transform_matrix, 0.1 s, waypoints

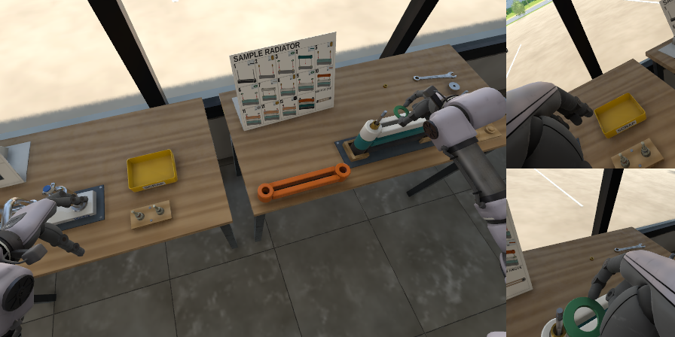R 531 -579 288, 29 29 -91, 61 -79 -6, 27, tips 15 17 109, 23 75 110, 5 45 63, -12 42 56, -28 39 51. L 450 311 336, 0 -20 -98, -100 0 0, 96, tips 15 12 123, 26 -105 124, 5 -106 125, -16 -106 122, -40 -102 103. Base. Head -17 64. Camera 219 -18 874, 42 -13 -90, -30 -96 0
right matrix: 0.738 0.610 0.288 0.531 0.540 -0.790 0.292 -0.579 0.406 -0.059 -0.912 0.288; gripper: 0.027; thumb: 0.015 0.017 0.109; index: 0.023 0.075 0.110; middle: 0.005 0.045 0.063; ring: -0.012 0.042 0.056; little: -0.028 0.039 0.051
left matrix: 0.001 -1.000 0.002 0.450 -0.980 -0.001 -0.197 0.311 0.197 -0.001 -0.980 0.336; gripper: 0.096; thumb: 0.015 0.012 0.123; index: 0.026 -0.105 0.124; middle: 0.005 -0.106 0.125; ring: -0.016 -0.106 0.122; little: -0.040 -0.102 0.103
base: 0.000 0.000 0.000
head: -0.300 1.120

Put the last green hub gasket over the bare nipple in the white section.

right matrix: 0.732 0.620 0.282 0.551 0.552 -0.783 0.287 -0.574 0.399 -0.055 -0.916 0.278; gripper: 0.012; thumb: 0.016 0.025 0.107; index: 0.023 0.067 0.107; middle: 0.005 0.044 0.063; little: -0.027 0.039 0.051
left matrix: 0.002 -1.000 0.005 0.450 -0.981 -0.003 -0.194 0.311 0.194 -0.005 -0.981 0.336
base: 0.000 0.001 0.000
head: -0.282 1.121
